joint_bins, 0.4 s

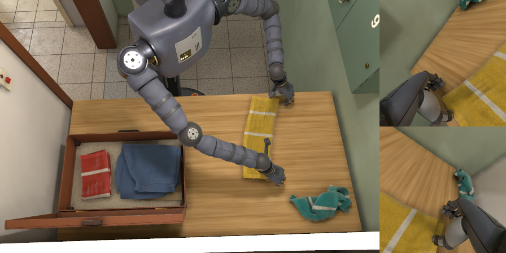R joints 67 1 -92 36 75 -40 4, 673 6 50, -10 -7 -99, 81 57 -12, 57, tips 15 12 125, 21 83 126, 4 84 126, -12 81 123, -28 86 110. L joints 11 53 -38 113 22 -77 73, 437 310 51, -15 -8 -98, -87 -47 17, 64, tips 15 -8 124, 21 -86 125, 4 -86 125, -12 -87 122, -27 -87 109. Torso joints 798. Base. Camera 661 -430 1402, -28 21 -94, 65 76 -2

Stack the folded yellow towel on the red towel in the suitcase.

140 161 111 210 64 123 249 173 128 128 129 128 128 128 128 128 128 127 131 128 128 128 128 133 139 130 143 141 142 107 172 128 128 128 128 128 128 128 128 128 128 128 128 128 126 128 128 128 128 128
